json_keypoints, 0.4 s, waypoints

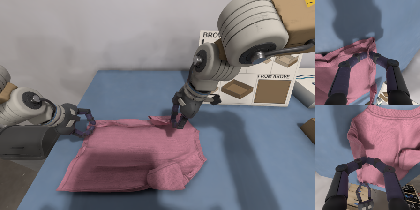R 396 -51 892, 17 24 -96, -98 -4 -19, 0, tips 0 -9 143, 0 3 142. L 420 245 830, 43 -21 -88, 90 -1 44, 0, tips 0 10 145, 0 -7 144. Base. Head 0 45. Camera 117 2 1244, 70 0 -71, 0 -100 0
{"right": {"points": [375.7, -80.3, 1006.4, 405.9, -51.0, 893.6, 386.3, -51.9, 889.9], "thumb": [0.0, -8.8, 143.4], "index": [0.0, 2.6, 142.0]}, "left": {"points": [368.0, 270.0, 935.0, 428.6, 244.4, 834.1, 410.6, 244.6, 825.3], "thumb": [0.0, 9.8, 144.7], "index": [0.0, -6.5, 143.6]}, "base": [0.0, 0.0, 0.000], "head": [0.002, 0.786]}

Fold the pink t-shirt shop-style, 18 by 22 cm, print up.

{"right": {"points": [376.8, -79.4, 1006.2, 407.1, -50.1, 893.3, 387.4, -51.0, 889.6], "thumb": [0.0, 16.3, 127.9], "index": [0.0, -28.2, 118.7]}, "left": {"points": [368.2, 270.0, 934.4, 428.7, 244.4, 833.5, 410.7, 244.5, 824.6], "thumb": [0.0, -2.2, 138.7], "index": [0.0, 8.3, 136.5]}, "base": [0.2, 0.1, 0.000]}
